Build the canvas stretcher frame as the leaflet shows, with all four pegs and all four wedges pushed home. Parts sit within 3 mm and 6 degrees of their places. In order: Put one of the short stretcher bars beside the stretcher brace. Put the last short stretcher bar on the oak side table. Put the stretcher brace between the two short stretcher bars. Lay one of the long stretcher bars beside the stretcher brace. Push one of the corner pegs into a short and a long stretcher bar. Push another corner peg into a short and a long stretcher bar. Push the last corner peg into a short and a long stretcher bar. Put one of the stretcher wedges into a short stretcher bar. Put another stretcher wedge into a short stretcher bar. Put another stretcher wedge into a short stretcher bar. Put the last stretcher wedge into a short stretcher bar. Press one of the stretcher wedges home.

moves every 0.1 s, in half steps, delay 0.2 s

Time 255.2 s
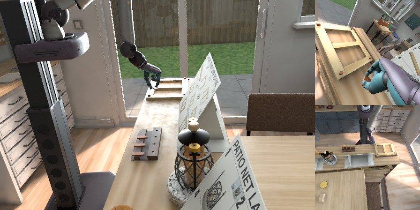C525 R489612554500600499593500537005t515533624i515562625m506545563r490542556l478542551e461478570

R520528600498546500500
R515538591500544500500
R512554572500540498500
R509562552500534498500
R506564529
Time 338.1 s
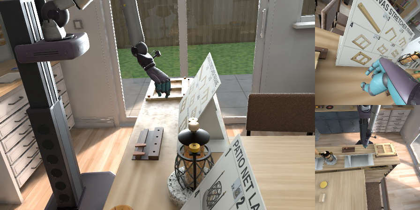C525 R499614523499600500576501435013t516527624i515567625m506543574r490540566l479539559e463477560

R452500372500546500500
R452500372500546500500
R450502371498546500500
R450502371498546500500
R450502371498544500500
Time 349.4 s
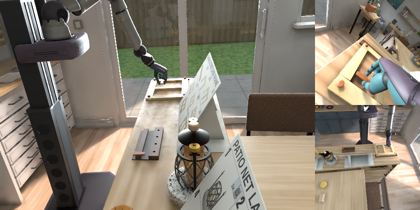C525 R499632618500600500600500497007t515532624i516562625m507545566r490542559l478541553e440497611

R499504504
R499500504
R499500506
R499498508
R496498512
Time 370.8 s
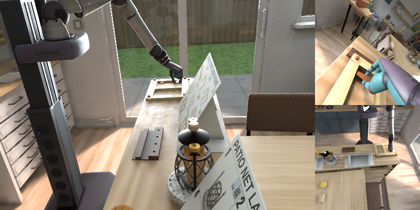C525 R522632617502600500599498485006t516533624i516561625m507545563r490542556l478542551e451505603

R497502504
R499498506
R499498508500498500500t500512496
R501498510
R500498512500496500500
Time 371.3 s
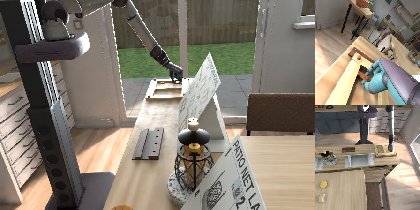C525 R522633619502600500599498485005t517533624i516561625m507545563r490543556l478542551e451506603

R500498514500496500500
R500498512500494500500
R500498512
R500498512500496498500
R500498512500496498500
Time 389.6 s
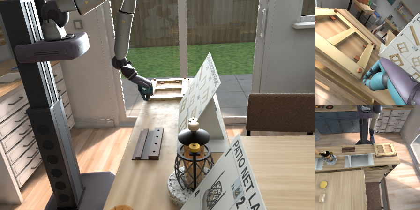C525 R477631559500600500600500494000t514539625i518550625m506544573r490540565l479539559e470494559

R499502506
R499500504
R499500506
R499498506
R499498506
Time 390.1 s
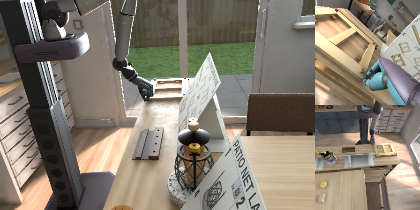C525 R477633560500600500600500494000t514539625i518550625m506544573r490540565l479539559e470496561

R499498506
R499498506
R499500506
R499500506
hold
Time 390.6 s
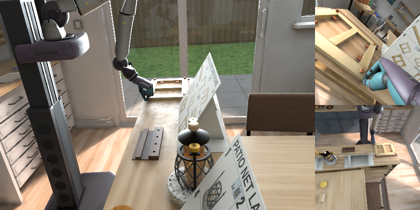C525 R477633562500600500600500494000t514539625i518550625m506544573r490540565l479539559e470496562

hold
R498498500
hold
hold
hold
hold
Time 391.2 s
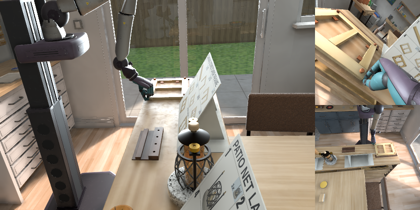C525 R477633563500600500600500494000t514539625i518550625m506544573r490540565l479539559e469496562

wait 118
R499500496
R497498492
R497494490502500500500
R497486490
R499474492
R499468496
R496474497
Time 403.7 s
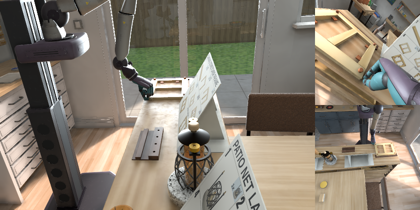C525 R477631562500600500600500494000t514539625i518550625m506544573r490540565l479539559e470495561

hold
R498494498
hold
hold
hold
hold
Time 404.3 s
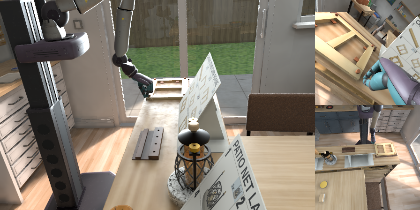C525 R477628561500600500600500494000t514539625i518550625m506544573r490540565l479539559e468490560

hold
hold
hold
hold
Rt500503499
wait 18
R498480502
R499460506500504500500
R502430516500512500500t500496500i499509502
R506410529500520500500t500483500i498522502m500500501
R508394542500526500500t500474500i498528502
R509388552498530500500i499523499
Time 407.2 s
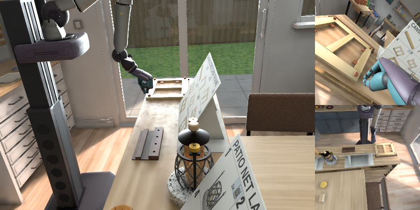C525 R478621563500600500600500491000t514537625i517553626m506544573r490540566l479539559e466485561

R508398558500532500500i499514498
R508418558500530500500t501496499i500505498
R507452552500524500500t501500499
R508480542500516500500
R504498525
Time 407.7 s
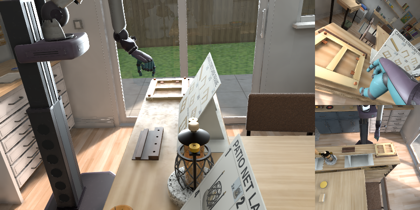C525 R480600574500600500595500470034t515513624i515581626m506544574r490540566l479539559e449462573

Ri500499500
hold
Rt500501501i499499500
hold
hold
hold
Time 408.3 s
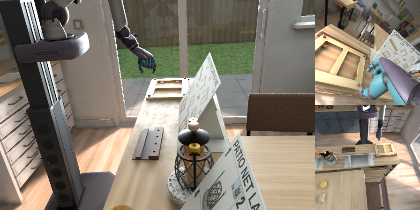C525 R481599578500600500594500465033t515514624i515580625m506544574r490540566l479539559e444461579

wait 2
R498498498
hold
R501496504t500510500i500489500
R506490517t500512500i500488500
R515490539500496500500t500512500i500488500
R523500564500488500500t500505499i501495499
R532520588500480500500t500503500i500497500
R537538605500476500500t500504499i500495499
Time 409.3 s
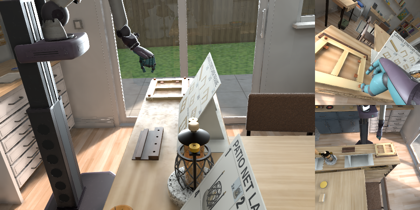C525 R482598581500600500594500465016t515525625i515569626m506544574r490540566l479539559e443460580

R540552613500474500500t500501500i500499500
R540560615500474500500
R538566615502474500500
R538570613502474498500t500499500
R535574606502478498500e522590544
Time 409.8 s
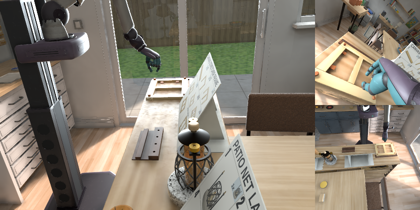C525 R490606602500600499598500481011t515529624i515565625m506544574r490540566l479539559e445469590

R533576594
R525572574
R517564549
R508548525
hold
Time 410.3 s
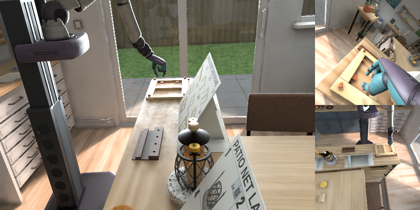C525 R498622623500600500600500494012t515528624i515565625m506544574r490540566l479539559e448487599

R500510502
R498502500500500500500
hold
R498498498
hold
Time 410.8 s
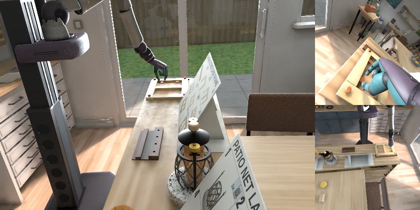C525 R499628627500600500600500494012t515528624i515565625m506544574r490540566l479539559e449494601

hold
hold
hold
R498496498
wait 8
R497506495
R497514495
R497520495
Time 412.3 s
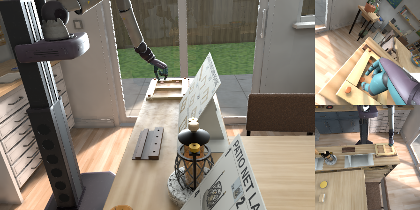C525 R499628627500600500600500494012t515528624i515565625m506544574r490540566l479539559e449494601

R499520496
R498518498
R498514498
R498510498
hold
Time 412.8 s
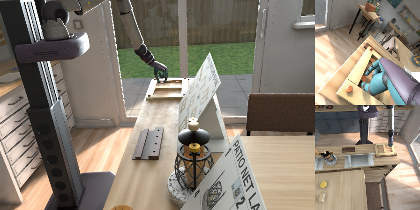C525 R499632626500600500600500494012t515528624i515565625m506544574r490540566l479539559e450497602

hold
hold
Rt500505500i500497500
hold
Ri500497500
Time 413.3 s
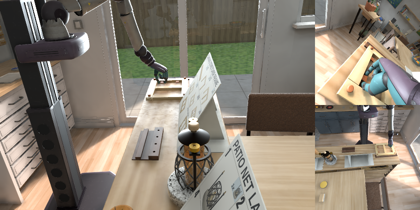C525 R499633626500600500600500494012t515528624i515565625m506544574r490540566l479539559e450499602

Rt500499500
Rt500504499i500497499
Rt501508498i501493498m500500497r500501498l500500498
Rt501510497i501492497r500500497l501500497
Rt501510497i501491497m500500497
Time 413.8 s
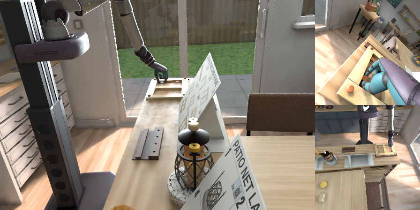C525 R499633626500600500600500494007t515531624i515563625m506544574r490540565l479539559e450499602

Ri501492498m500500497r500500497l501501497
Rm500500497r500500497
Rm500500497l500500498
Rm500500497r500500497l500500498
hold
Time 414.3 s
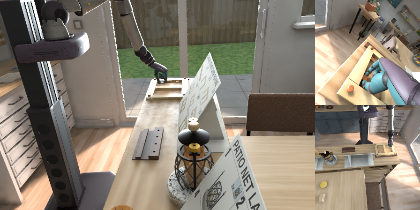C525 R499633626500600500600500494005t515533624i516562625m506544569r491540560l479540554e450499602

R498498498500504498500m500500497r500501497l500501498
R496498499500510498500
R494500501500516500500m500500497
R494500501500520500500m500501498r499501499l500501499
R494498499500516500500
R496498497500510500500
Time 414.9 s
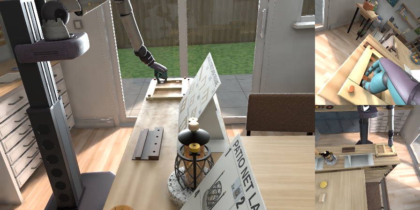C525 R498633627500600500599500490005t515533624i515562625m507544565r491541557l479541552e450499602

Rt500508498i501491497m500500499r500502499
R498498498
hold
hold
Rt501505499i501496499
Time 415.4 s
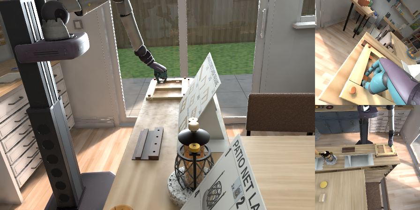C525 R498633627500600500598500482006t515533624i515562625m507545563r490543556l478542551e450500603

Rt500501500i500501500
Rt500498500i500502500
hold
hold
hold
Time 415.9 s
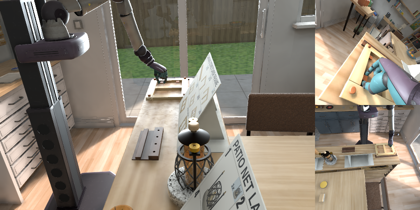C525 R498633627500600500598500482008t515531624i515564625m507545562r490543556l478542551e450500603

hold
hold
R498494498
R498488498
R498482498
R496476497
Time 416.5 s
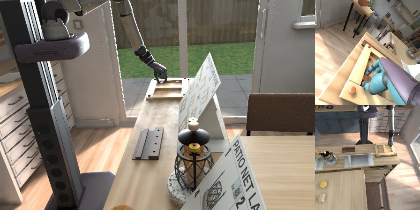C525 R498633627500600500598500482009t515531624i515564625m507545562r490543556l478542551e450500603

R496468497t500498500m500499504r500499502l500499502
R498458498m500498507r500498506l500498505
R497444490i499501500m500499508r500499504l500499504
R495432479t500493500i499507500r500499506
R491424454t501486500i500515500m500501504r500499505l500500502
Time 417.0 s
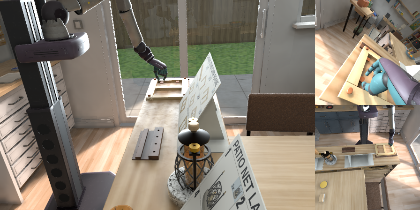C525 R498627627500600500598500482010t515529624i515564625m507543567r490541560l478540554e449495602

R486420431t500487500e482416469
R483424409m499500502
R483430396m499500502r500500501l501500502
R484440388
R487448383m500500501
